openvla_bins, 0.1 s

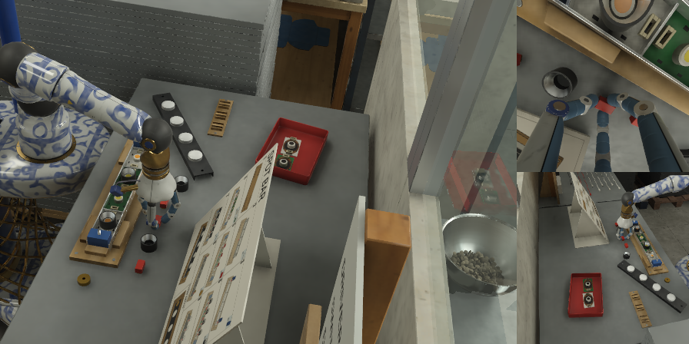R -240 112 1502, -9 76 65, 14 -64 76, 17, tips 0 -16 147, 14 8 148, -15 9 147. Base. Camera 1110, 10 -75 -65

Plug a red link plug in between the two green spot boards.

128 128 128 128 128 128 4 128 130 127 125 126 127 129 127 127 128 128 128
